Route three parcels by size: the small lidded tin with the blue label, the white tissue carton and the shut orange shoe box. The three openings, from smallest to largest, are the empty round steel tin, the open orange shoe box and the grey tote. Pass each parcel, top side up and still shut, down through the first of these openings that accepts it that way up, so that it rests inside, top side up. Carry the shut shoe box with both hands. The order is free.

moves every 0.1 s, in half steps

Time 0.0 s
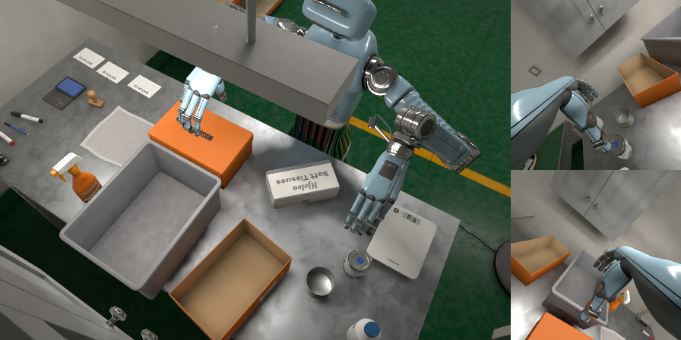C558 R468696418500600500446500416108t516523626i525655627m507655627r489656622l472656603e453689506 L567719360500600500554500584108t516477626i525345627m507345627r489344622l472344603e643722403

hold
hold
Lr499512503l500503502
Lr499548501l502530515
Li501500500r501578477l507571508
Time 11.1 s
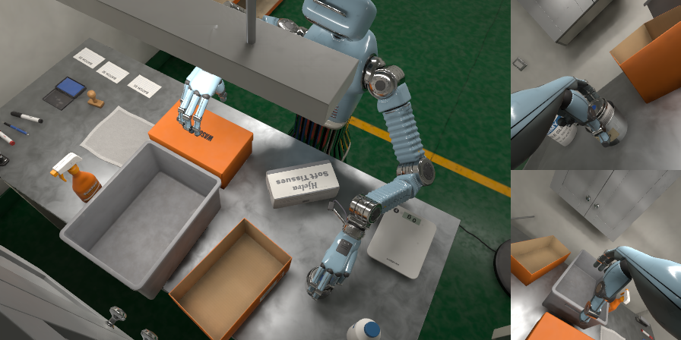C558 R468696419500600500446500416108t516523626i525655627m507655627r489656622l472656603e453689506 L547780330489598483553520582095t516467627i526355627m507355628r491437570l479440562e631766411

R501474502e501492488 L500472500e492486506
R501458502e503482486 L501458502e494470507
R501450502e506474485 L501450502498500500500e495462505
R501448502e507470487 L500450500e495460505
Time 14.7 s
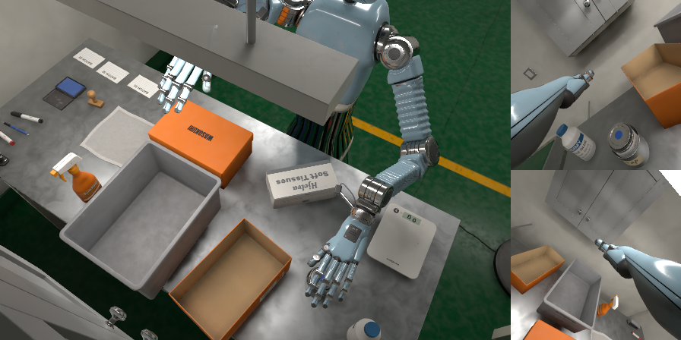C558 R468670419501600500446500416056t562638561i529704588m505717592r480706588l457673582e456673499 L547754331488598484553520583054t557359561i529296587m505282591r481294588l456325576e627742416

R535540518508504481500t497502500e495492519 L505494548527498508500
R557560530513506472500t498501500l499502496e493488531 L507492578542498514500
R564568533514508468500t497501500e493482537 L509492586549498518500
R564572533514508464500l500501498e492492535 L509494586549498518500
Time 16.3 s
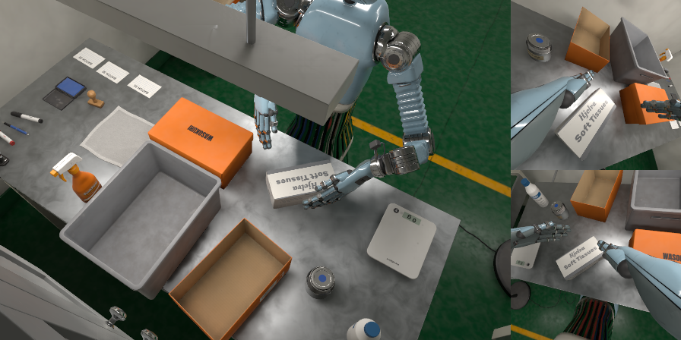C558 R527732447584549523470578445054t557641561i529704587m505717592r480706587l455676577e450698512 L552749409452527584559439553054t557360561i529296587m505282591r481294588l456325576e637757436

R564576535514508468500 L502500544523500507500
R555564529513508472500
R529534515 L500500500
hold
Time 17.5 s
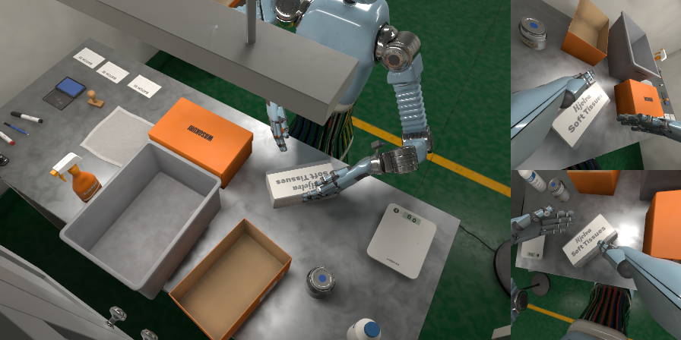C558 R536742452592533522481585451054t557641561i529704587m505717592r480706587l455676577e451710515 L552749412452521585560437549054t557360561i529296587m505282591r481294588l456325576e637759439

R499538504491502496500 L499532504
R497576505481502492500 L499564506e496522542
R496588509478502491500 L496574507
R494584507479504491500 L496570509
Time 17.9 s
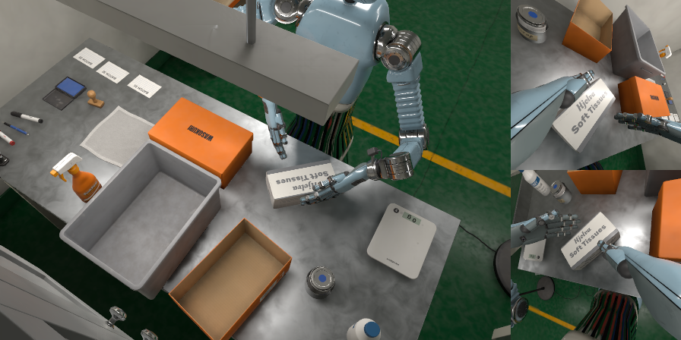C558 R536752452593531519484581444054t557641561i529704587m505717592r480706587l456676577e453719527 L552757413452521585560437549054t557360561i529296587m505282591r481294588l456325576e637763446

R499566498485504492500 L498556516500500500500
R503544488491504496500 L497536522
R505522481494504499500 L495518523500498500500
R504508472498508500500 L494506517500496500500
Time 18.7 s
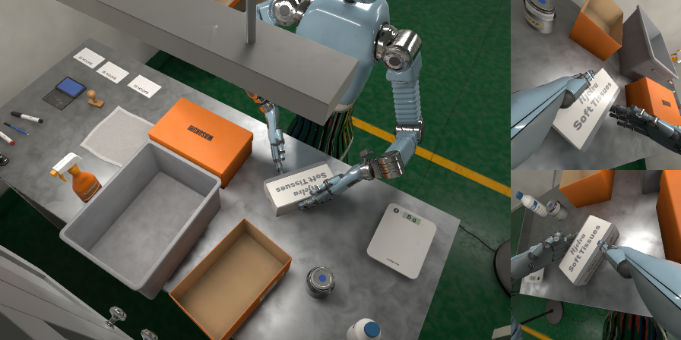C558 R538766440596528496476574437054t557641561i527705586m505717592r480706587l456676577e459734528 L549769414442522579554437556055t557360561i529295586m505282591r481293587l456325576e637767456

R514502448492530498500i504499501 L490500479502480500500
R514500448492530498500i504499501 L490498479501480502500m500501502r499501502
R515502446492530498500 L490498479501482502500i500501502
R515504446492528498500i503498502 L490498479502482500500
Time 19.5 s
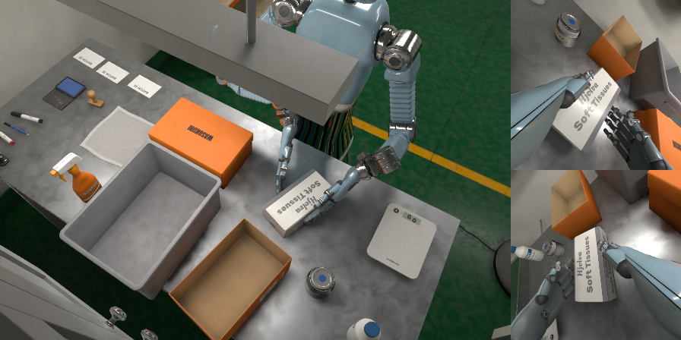C558 R542767414583525450448568448054t557641561i531705585m505717592r480706587l456676577e481756512 L544769403421522558534437570055t557360561i529295586m504282591r480294588l456325579e632769460

R514504440492530500500 L487498478501482502500l500499498
R515502438492528500500i500497505 L487498478501482502500
R515502436492528500500e584530458 L487498478501482502500m500501502r501500500l499498496
R513502435494528501500i499497506e590526459 L485498478501482502500i500502503l499499497
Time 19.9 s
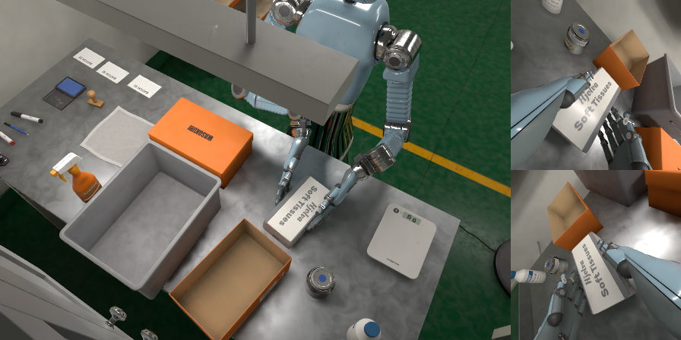C558 R543768402571523433438565457055t557641561i531705585m505718590r480706587l456676577e496763502 L542769398414522547525438574055t557360561i529295586m504282591r480294588l456325579e628771461

R511502437494528501500m500499502e578512457 L483498477501482502500
R507502442493526503500e559500458 L482496479501484502500
R506500464494516501500i499497505m500499503e535498475 L486496489501490502500l500499498
Rm500500501r500499502
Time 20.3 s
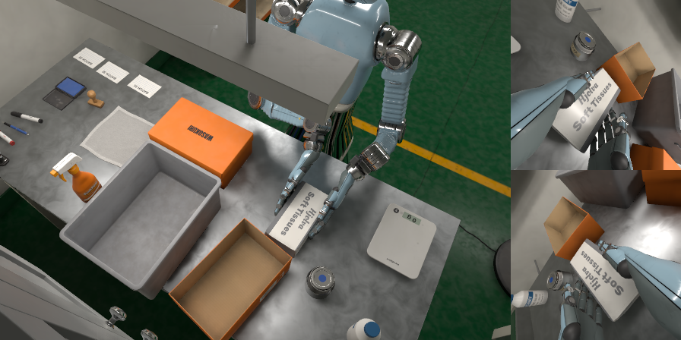C558 R543769389554523419428562469054t557641561i530704588m504718591r480707586l455677573e509764494 L540769392409522534514438577054t557360561i529296587m505282591r481294587l455325578e623772462

Rl500498505 Lr500500501l500499498
Ri499499502l500497505 Ll500500498
R507494497i499499501r501499502l501497506 L493496504l500500498
R507480497r501499502l501497505 L495480505l499500497
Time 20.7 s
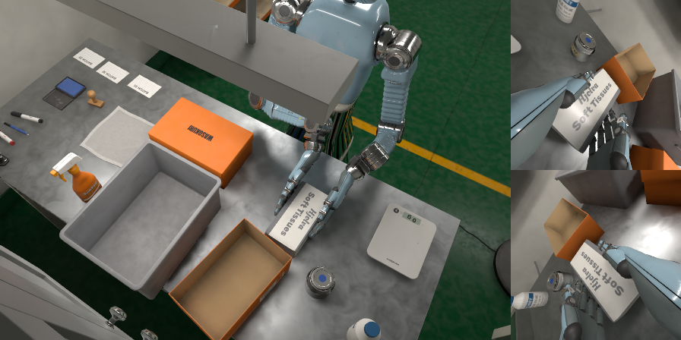C558 R543769389553523418427562470054t557641561i529703589m504718592r480706587l455677574e509764494 L540768391408522533513438577054t557360561i529296587m505282592r481293587l456324577e623772462

R507460497 L494460507l499500497
R509438498i500500499e502486474 L496440507r499500500l499500496
R512422501l501497505e502482464 L498424510l499499495
R512414503i500500501l501496506e505478460 L500416510l499499493
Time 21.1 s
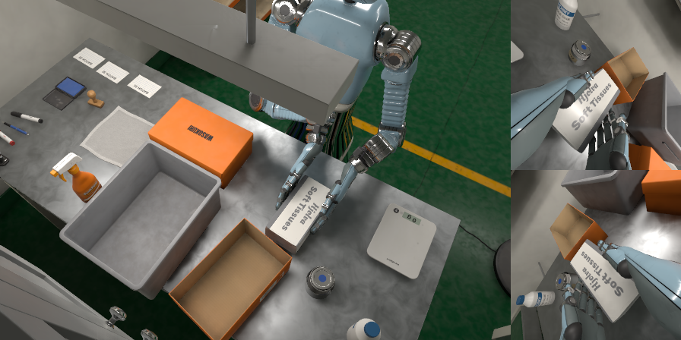C558 R543759389553523418428562470053t557641561i529703588m504718592r480706588l455676575e509761488 L540759392408522533513438577054t557360561i530296587m505282591r480293586l455324575e622771455

R512412503i500501500l502496506e510474459 L502414511l500500497
R508412502i500500501e510470457 L500412510r499501501l500501500
R503416497l502497505e509468455 L495416505i499501502l500501504
R485430478i501500500l502498504e499468461 L475432486m500502503r499502503
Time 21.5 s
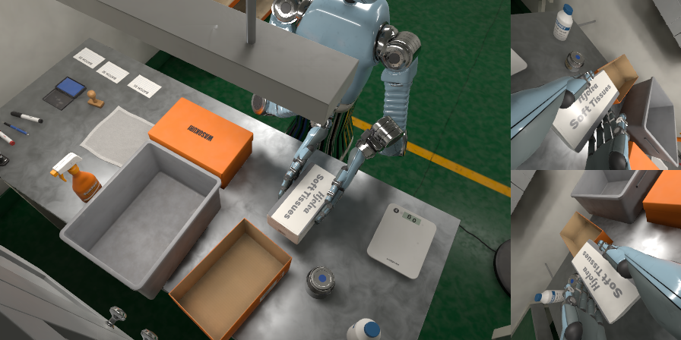C558 R544739390553523418428563471054t557641561i529704588m504718592r481706588l455675577e512755478 L541738393408522533513438577054t557360561i529296587m505282591r480292585l455323571e618765441

R465448457e487468468 L455450465r500503505l500501504
R452468443497500497500e479472477 L442470451501506502500l500502504
R446484440i500500499e477478484 L436484448r500503505l500502505
R445492438496502499500m500501498e478482491 L435492446503506503500r500503505
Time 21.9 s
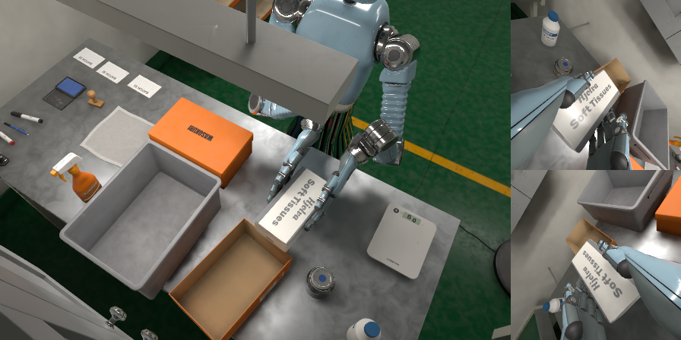C558 R534732379552523418428563472054t557641561i530705587m504718592r481706588l455675577e508748472 L530731382409523535514438577054t557360561i529296588m505282592r480293586l455323573e609758429

R445496438i500499500r499500501e479480491 L435496446l501502505
R445498438495500497500m500499500e480480489 L435498446501504504500l501502503
R445498438495502497500i499499502m500499501r499499502e482478488 L434498448r500503505l501502505
R447498438e485474486 L434498448l500503505
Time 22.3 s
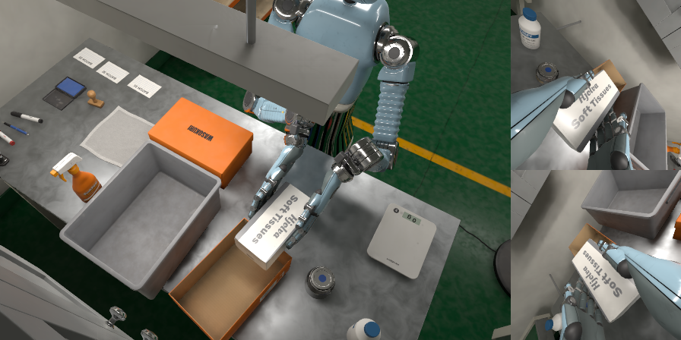C558 R522732368551523417427563473054t557641561i530704586m504718591r480707587l456675576e503743469 L519732371410523537516438577054t557360561i529296588m505283592r480294587l455323574e601752422

R447498438e483470484 L434500448503502503500
R447502438497502497500e471462483 L432502447503504503500i500501500l500502504
R447502438i500500501r499500500e472456481 L433500445i501500500m500500501l500503505
R447500438495502497500e486458480 L434500448501502504500
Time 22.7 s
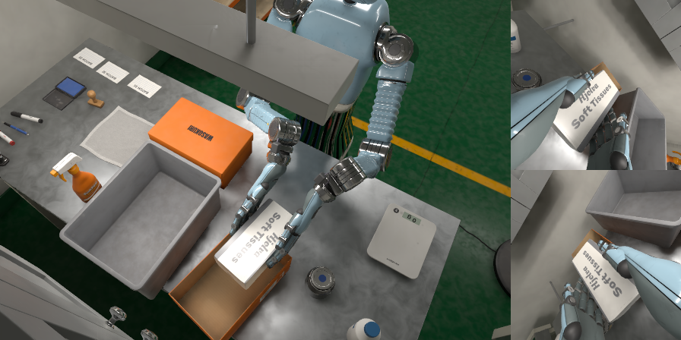C558 R509733355549523416426562474054t557641561i529704587m504718591r480707587l456676576e498734465 L506732358411523539517438576053t557360561i529297588m505283592r480294588l455323575e591743415

R447500438 L434502448501504504500i500499500r501502504
R447502438497502497500r500499501l500497505 L434502448i500500499m500500499
R452502442 L437502452
R474498463 L457498473503500503500i500500499
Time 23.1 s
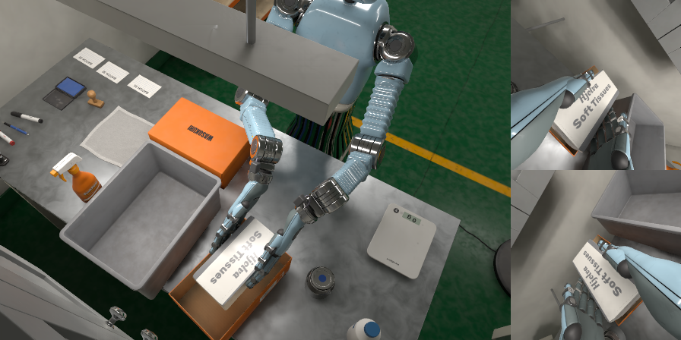C558 R494734340547523415426562476054t557641561i529705587m504718591r480707587l456676576e498724460 L491734343412523541519438576054t557360561i529296587m505283592r480294588l455324576e581731411

R497496487r501499501
Rr501499502l500497506 L492494506l501503505
R509494496
hold
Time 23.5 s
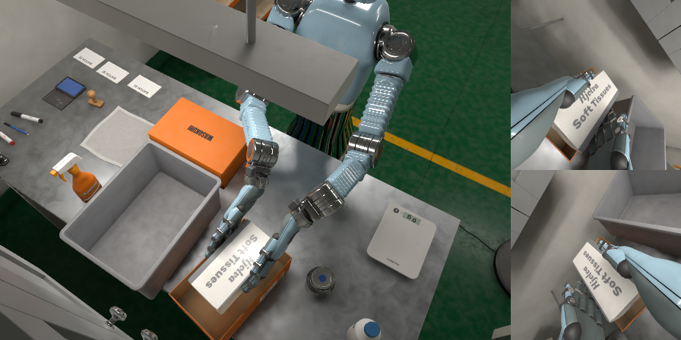C558 R493734339547523415426562476054t557641561i529705587m504718591r480706587l456676576e499722459 L490734342411523540518438576054t557360561i529296587m505283592r480294588l456324576e579728410

R507500496i501500500 L492500506503502505500r501502503l500503505
R507522496l500496506 L492522506
R506548493 L491548504
R506566493 L491566504
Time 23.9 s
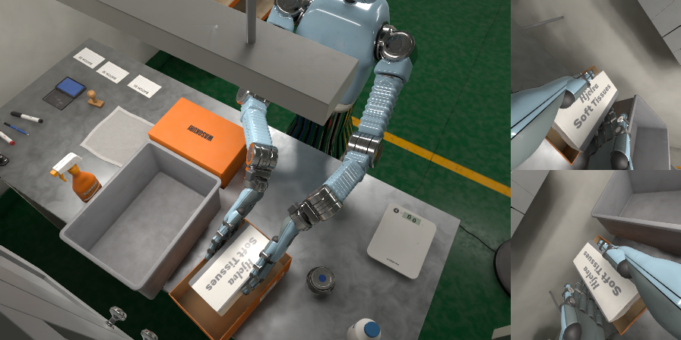C558 R492740338547523415425562476054t557641561i530705586m504718591r480706588l456676577e500724459 L490739342412523541519438576054t557360561i529296587m505283592r480294588l456324576e580730411

R507572496l500497505 L490574506
R509574498i499500499 L492574508
R509572496r501499502e511522507 L492572508r501501502
R509564496496500499500i499499501e512514503 L492566508501500502500
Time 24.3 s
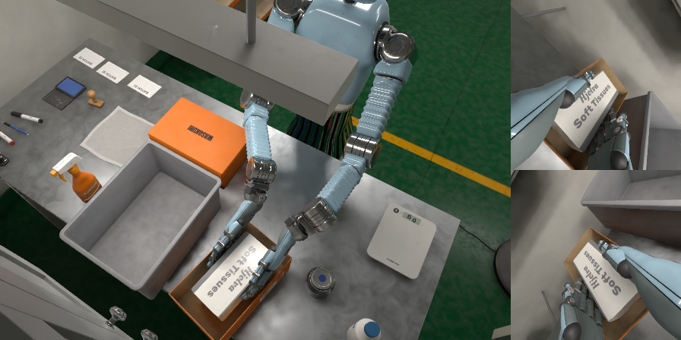C558 R492756338547523415425562476054t557641561i529705585m504718591r480706587l455676576e502730461 L489756341412523541519438576054t557360561i529296587m505283592r480294588l456324576e580736414

R509554496498500500500e515508499 L492556508l499503506
R511542496 L494542509501500502500
R509532496i500500501 L494532507
R507516496 L492516506l501503505
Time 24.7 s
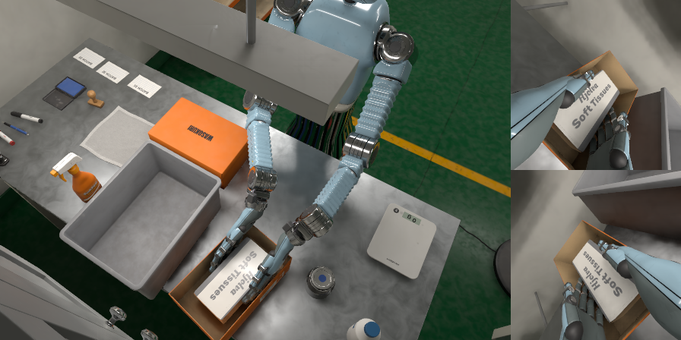C558 R493767338546525415424561477054t557641561i529704587m504718591r481706588l455676576e505731461 L489767342412524540518439577054t557360561i529296587m505282592r482294588l454324576e579738416

Lr499501502
Rr499499501l500496506 Ll502503505
Ri501500500 Ll502502504
L493496504503502503500l502503504
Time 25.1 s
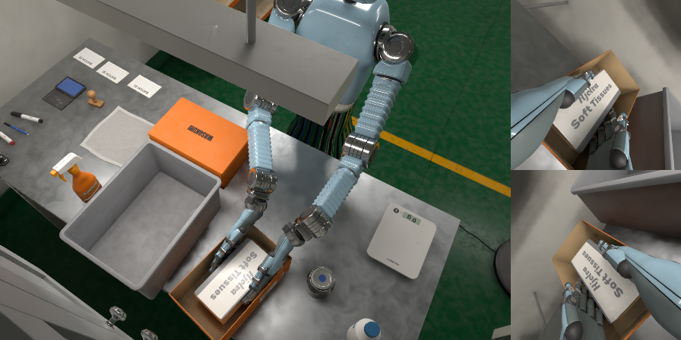C558 R492768338546525415424561477054t557641561i529704587m504718591r481706588l455675577e505731461 L489768342412524540518439577054t557360561i529296587m505282592r481294588l455324576e579738416

R506496499498498500500r499499501 L495496503500502500500r498501502
R501498502501500502500 L500498502498500500500l501504505
R499500504503500503500l501497504 L502500500497500497500r499501500l501504506
R497500505503500503500i499500500r500501499 L503498497497500497500r500500499l501504506
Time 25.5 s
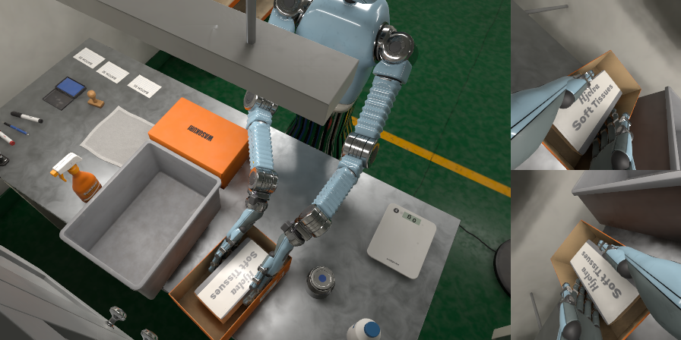C558 R492768339546528416423559478054t557641561i530704587m504718591r480705589l455673580e505731461 L490768341412528539516441579054t557360561i529296587m505282592r480295590l456327580e579738416

R497498503501500502500 L503496497
Rr500501499l501499502 L502498500500500500500r501499499
Rl501499501
Ll501500500
Rl501500500
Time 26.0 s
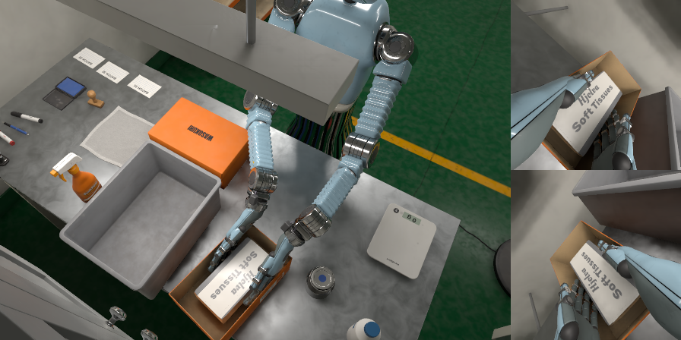C558 R492768339545529416422559478054t557641561i529704587m504717592r480706588l456672581e505731461 L490768341412528539516441579054t557360561i529296587m504283592r481294588l457328582e580738416

Rl500501500 Lm500499499l500499499
Rl500501500 Ll500499499
R499498504m501501499l499501499 Lm500499499l499497496
Rl499502497 L502498500
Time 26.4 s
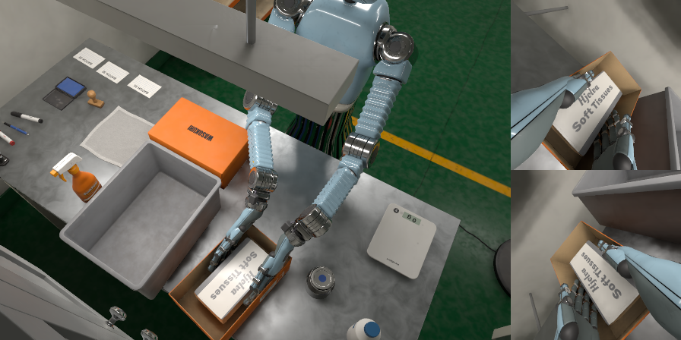C558 R492768339545529416422559478054t557641561i529704587m505718591r480706588l456674580e504731461 L490768341412528539516441579055t557360561i529296587m504282591r481294588l456326578e580738416

Ll499498497
R500498500l500501498
hold
R500484500m499500500 L500484500
R500460502 L500460500
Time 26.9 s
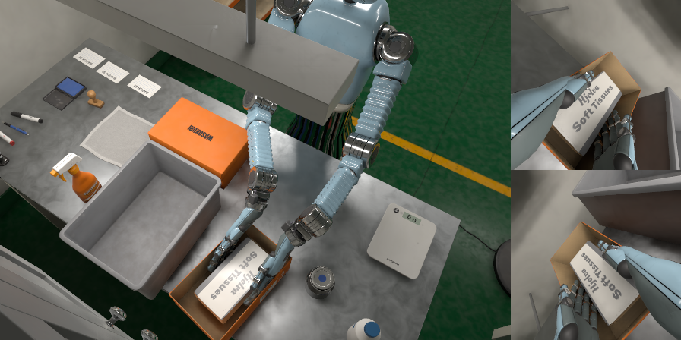C558 R492767339545529416422559478054t557641561i529704587m505718591r480706588l456675577e504731461 L490767341412528539516441579055t557360561i529296587m504282591r481294588l456324577e580738416

R500440502 L500438500498500500500
R500434502 L502432500
R497426503 L502424499
R497414503 L502412499500500500500
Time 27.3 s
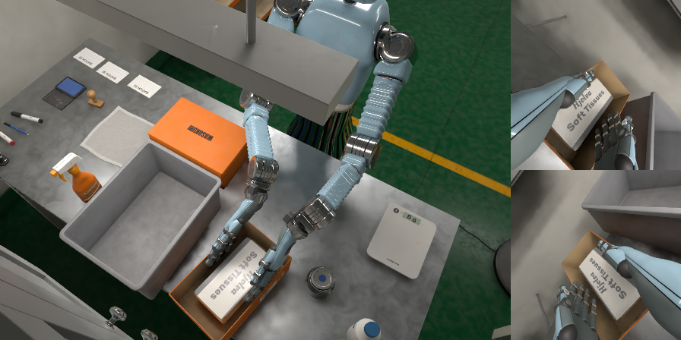C558 R491752339545529416422559479054t557641561i529704587m504718591r480706588l456675577e501728461 L490752340412529539516441579055t557360561i529296587m504282591r481294588l455324577e580735414

R492410515500498498500e469476501 L506416520500506498500
R483414537501494496500e451486515 L512442554503518497500
R474424560503492497500e437496531 L516466580505526497500
R469432573505488497500e434500538 L517482594507532497500
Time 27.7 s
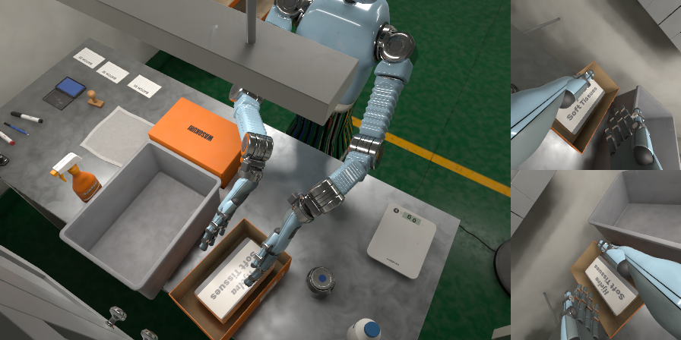C558 R489735345547529417424561478054t557641561i529704587m504718591r480706588l456675577e492725463 L492739348416530546520440577055t557360561i529296587m504282591r481294588l455324577e583734412

R467442579505486495500e437502541 L518494601507536497500
R464446582506486493500 L518496601507538497500
R463452586506488493500 L518496601507538497500
R461460589505486495500 L517498603507534497500
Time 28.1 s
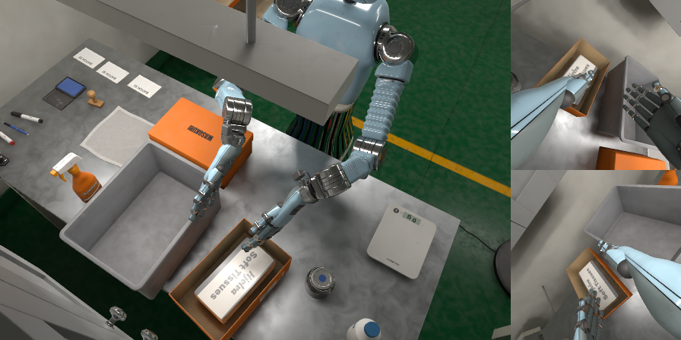C558 R481721365556530423429565474054t557641561i529704587m504718591r480706588l456675577e479725473 L498737373433529568539436566055t557360561i529296587m504282591r481294588l455324577e587740415

R460472593507486496500e441496560 L519500605507532496500
R459480595508486494500e442496564 L517502605507532496500
R459490597508486494500e452506567 L515502602507534497500e517516508
R457498597506488493500 L517504603507532497500e538508497
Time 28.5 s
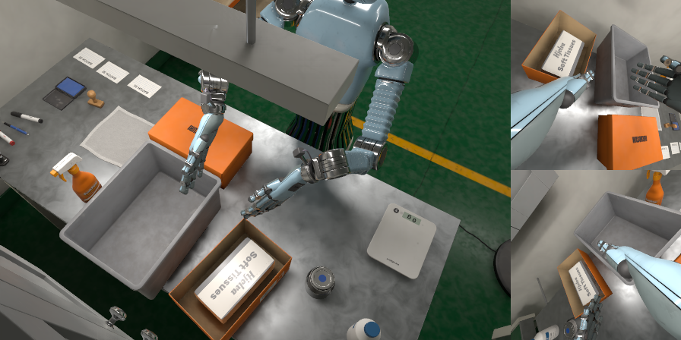C558 R472717387564532430434569471054t557641561i529704587m504718591r480706588l456675577e467726486 L502737397451527583551432553055t557360561i529296587m504282591r481294588l455324577e589745418

R457500597505488495500 L519502603507532497500e541502491
R459500597507486496500 L519506603507536496500e531498491
R459502597508486494500 L515506602507538496500e525492489
R457502597506488493500e471496581 L515506604507536496500e518494492
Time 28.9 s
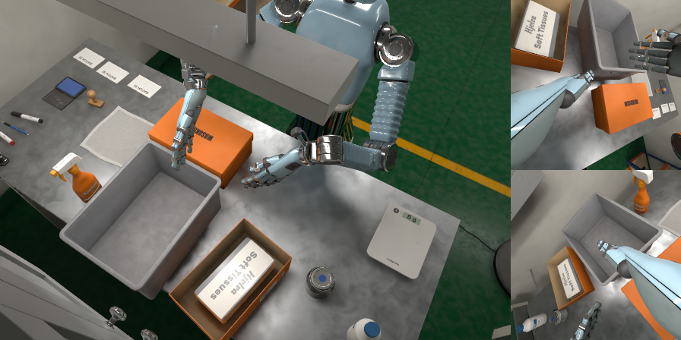C558 R464716408571532438440573468054t557641561i529704587m504718591r480706588l456675577e461728502 L507737420474525593560428536055t557360561i529296587m504282591r481294588l455324577e597745416

R457502597505488495500e469488589 L517506605507534496500e514498495
R456502599507488496500e469478596 L517508605507534496500e507498497
R458502599508488494500e476474595 L514506581507526497500e500502502
R459500597506488493500e483470590 L507502539504512499500
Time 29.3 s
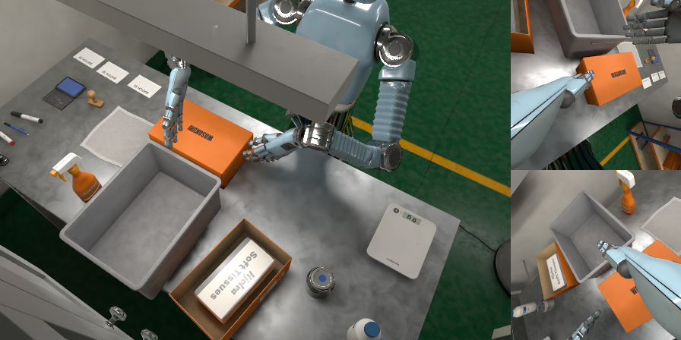C558 R456717427577532444444576467054t557641561i529704587m504718591r480706588l456675577e455724523 L511739439495522598563425520055t557360561i529296587m504282591r481294588l455324577e598745415

R459500595505488495500e490470588 L502500509502504500500
R459502595507488496500e495466585
R459508597508488494500e500466580
R459516595508488494500e507468578
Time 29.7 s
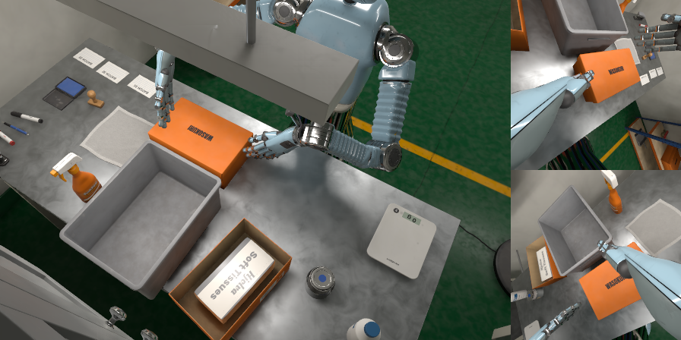C558 R447717449583530453451580465054t557641561i529704587m504718591r480706588l456675577e454717542 L512739442498520598564425517055t557360561i529296587m504282591r481294588l455324577e598745416

R460524593507488496500e510474570
R463532590507488496500e512476562
R463540586507488496500e514480555
R464544584505488495500e513478548
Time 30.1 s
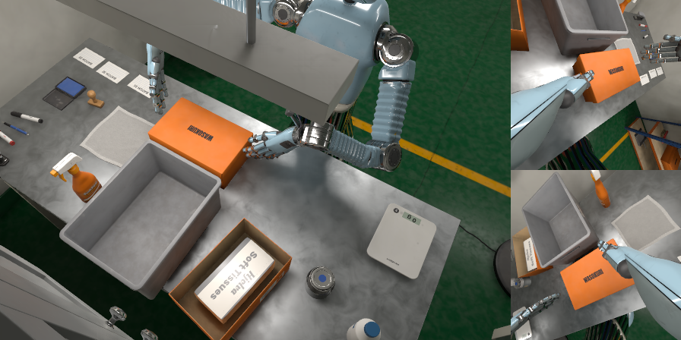C558 R438724472588528463458584465054t557641561i529704587m504718591r480706588l456675577e457712556 L512739442498520598564425517055t557360561i529296587m504282591r481294588l455324577e598745416

R464550584507488496500e513480540
R466552584507488496500e509478531
R475540564505490497500e507478522
R489518528
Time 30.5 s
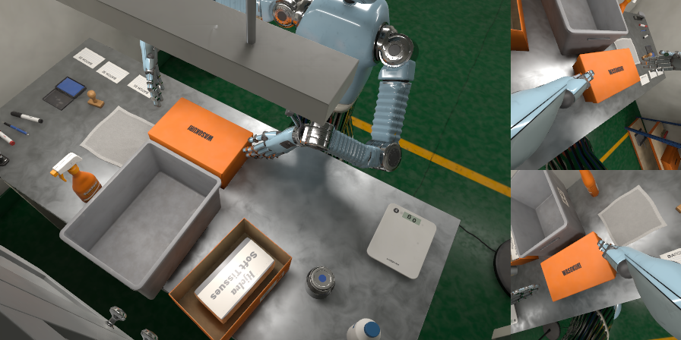C558 R431735490592526471465587465054t557641561i529704587m504718591r480706588l456675577e459708563 L512739442498520598564425517055t557360561i529296587m504282591r481294588l455324577e598745416

hold
R502500499502500500500
hold
R502520500 L500520502
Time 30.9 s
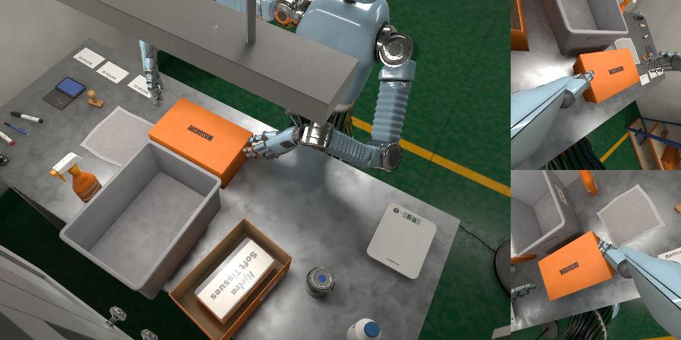C558 R430735491592526472465587465054t557641561i529704587m504718591r480706588l456675577e459707563 L512739442498520598564425517055t557360561i529296587m504282591r481294588l455324577e598745416

R504556499502500500500 L498556501
R505582497 L497582503
R505588495 L497588503502500500500
R510580494 L492580506
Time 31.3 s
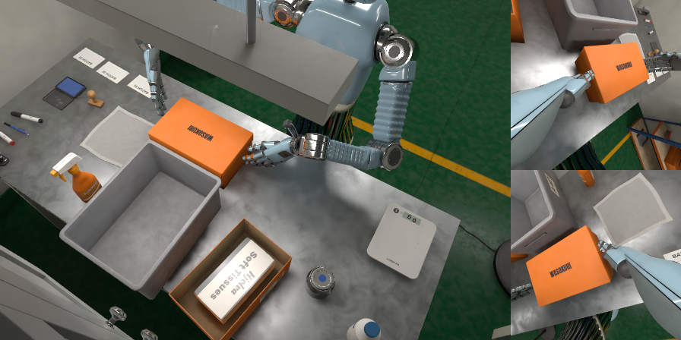C558 R431751490592526472465587466054t557641561i529704587m504718591r480706588l456675577e461715564 L511754442499519598564425516055t557360561i529296587m504282591r481294588l455324577e602751421

R518564492 L488566509
R524542487 L480544514
R526520484 L476520517
R521506489502500500500 L485504519498500500500
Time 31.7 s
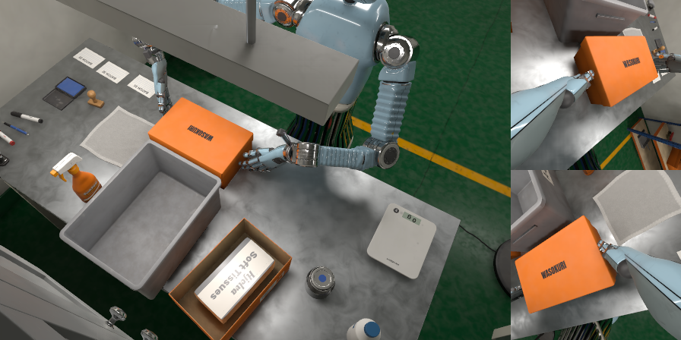C558 R436761487592526472465587466054t557641561i529705587m504718591r480706588l456675577e463721565 L507764445499519598564425516055t557360561i529296587m504282591r481294588l455324577e601755425

R510498500502498500500 L507500524498504500500
R506498508500496500500i501499501 L522500538500510500500
R505498514498492500500 L531500550502514500500i502501502
R507498516499490498500i502498504 L538498558502516500500i502501503
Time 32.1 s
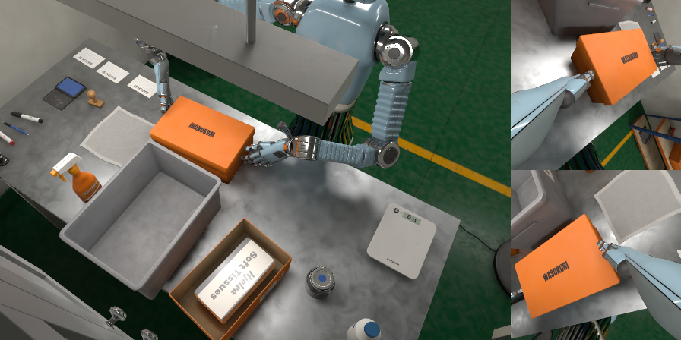C558 R437761489593528474465587466055t557641561i528706583m504718591r480706588l456675577e463720566 L510765453503520598565425513055t557360561i528295585m504282591r481294588l455324577e603757427

R508498516500490498500i502497505 L539498561502518500500
R509498512500492498500i502496506 L533498553502518500500
R510498511499494498500i501496506 L525498541502514500500i503500500
R498498508499494498500i501497506 L525496524501510502500i504500500
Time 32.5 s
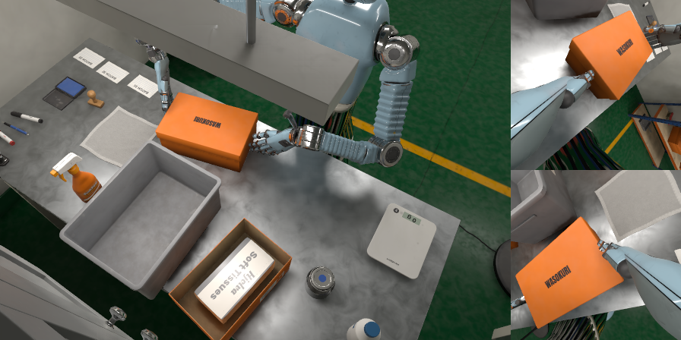C558 R438761492594528479466587465055t557641561i529705585m504718591r480706588l456675577e464720567 L518765463513520597565424507055t557360561i528296587m504282591r481294588l455324577e606759429

R481496510i501497506 L532494505
R471482510i501497505 L532484493i503500500e520500501
R473464508i500500499 L529466490i499500500
R480442506i499502497 L520442494i498500499
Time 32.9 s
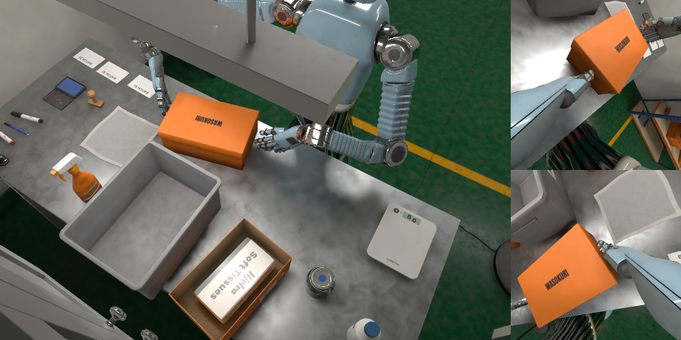C558 R433757494594527480468587464053t557641561i530702591m504718591r480706588l456675577e461717564 L524761463515520597566425505055t557360561i531295587m504282591r481294588l455324577e610758429

R489422504 L513422497
R496412501 L507412497i499500500e478458452
R498410500i500500499e489442502 L504410499e478446444
R500430500e493442504 L502430500e479458458
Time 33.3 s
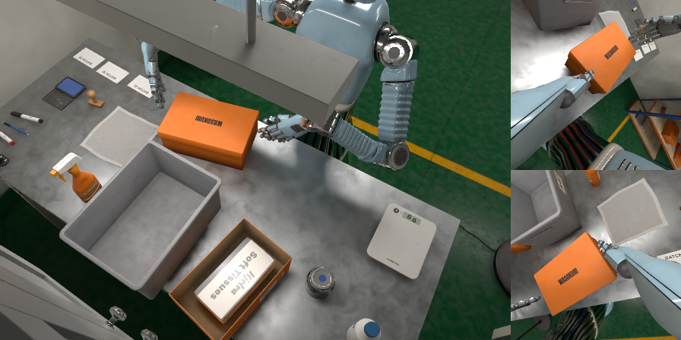C558 R431741494594527480467587464054t557641561i529704587m504718591r480706588l456675577e459707563 L526745463515520597566425506055t557360561i529295586m504282591r481294588l455324577e606750419

R502468500e496468501 L500468500
L500494500
R500500500
hold
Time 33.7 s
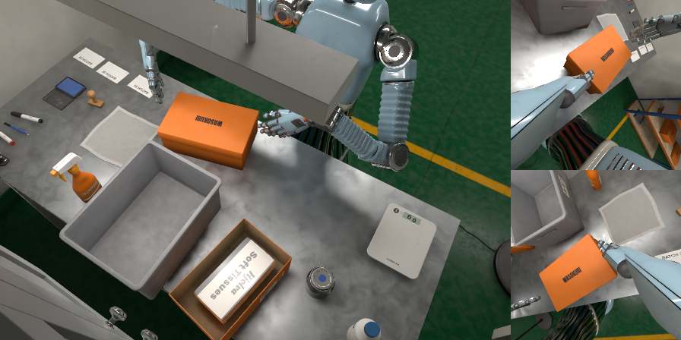C558 R431735494594527481468587464054t557641561i529704587m504718591r480706588l456675577e458703564 L526738463515520597566425505055t557360561i529296587m504282591r481294588l455324577e605747417

hold
hold
R500502498
hold
R502500500
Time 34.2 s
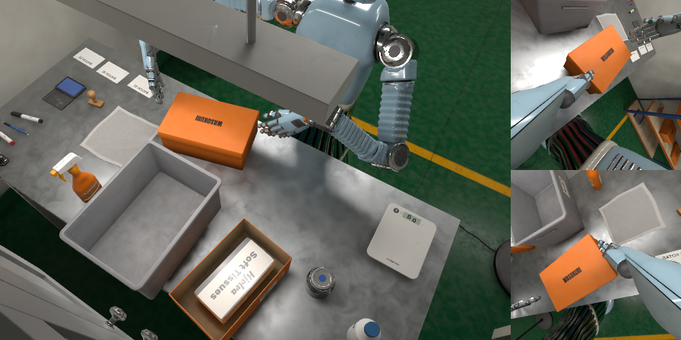C558 R431735494594527481468587464054t557641561i529704587m504718591r480706588l456675577e458703564 L526738463515520597566425505055t557360561i529296587m504282591r481294588l455324577e605747417

hold
hold
R533494516492502500500e522520538 L463488491502498500500
R566488536484506500500e550542577 L424476484501496502500
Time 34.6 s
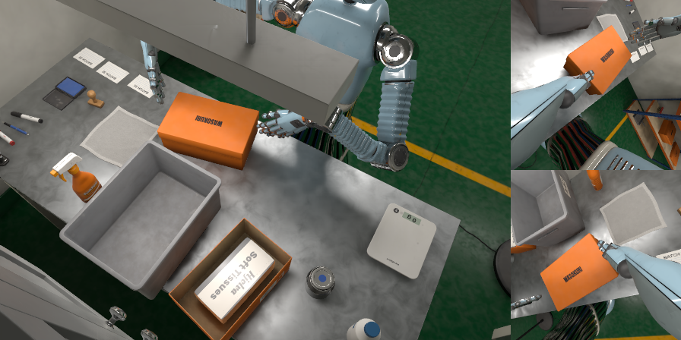C558 R432735494594527480468587463054t557640561i529704587m504718591r480706588l456675577e460705567 L525738462515519597566425505055t557360561i529296587m504282591r481294588l455324577e602746416

R577486549482508500500 L409474485500496502500
R578486551484506500500 L407476486501496502500
R580492545484504498500 L406482482501494504500
R580498543484504498500 L404488480
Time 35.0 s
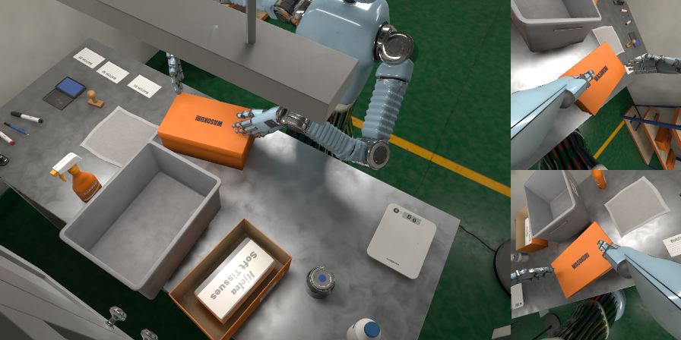C558 R449732504593525471464581454054t557640561i529704587m504718591r480706588l456675577e476717584 L505733459513518597567426505055t557360561i529296587m504282591r481294588l455324577e585740415

R580504545484504498500 L402494481500494502500
R580510545482504498500 L404500482501494502500
R580514545482504498500 L404506482501492504500
R578514543482504498500 L404510482e447456506
